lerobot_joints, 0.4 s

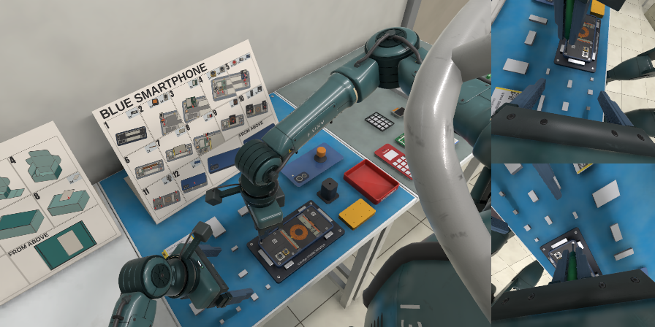R joints 87 32 -105 108 -98 75 -163, 405 -100 884, 0 1 -100, 87 -50 0, 12. L joints 50 33 -68 98 88 -65 -53, 401 8 866, -16 -62 -76, -97 25 0, 100. Torso joints 417. Base. Camera 151 191 1525, 46 -48 -75, -77 -64 -7
{"right_j1.pos": 86.6, "right_j2.pos": 32.4, "right_j3.pos": -104.7, "right_j4.pos": 108.3, "right_j5.pos": -98.3, "right_j6.pos": 75.0, "right_j7.pos": -162.7, "right_grip.pos": 11, "left_j1.pos": 50.2, "left_j2.pos": 33.2, "left_j3.pos": -68.3, "left_j4.pos": 98.3, "left_j5.pos": 88.5, "left_j6.pos": -65.4, "left_j7.pos": -52.6, "left_grip.pos": 91, "t1.pos": 416.6, "forward.pos": 0.0, "left.pos": 0.0, "turn_left.pos": 0.0}

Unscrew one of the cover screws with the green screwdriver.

{"right_j1.pos": 86.8, "right_j2.pos": 32.5, "right_j3.pos": -104.0, "right_j4.pos": 108.6, "right_j5.pos": -97.8, "right_j6.pos": 76.0, "right_j7.pos": -155.6, "right_grip.pos": 0, "left_j1.pos": 50.2, "left_j2.pos": 33.2, "left_j3.pos": -68.3, "left_j4.pos": 98.3, "left_j5.pos": 88.5, "left_j6.pos": -65.4, "left_j7.pos": -52.6, "left_grip.pos": 91, "t1.pos": 416.5, "forward.pos": 0.1, "left.pos": 0.0, "turn_left.pos": 0.0}
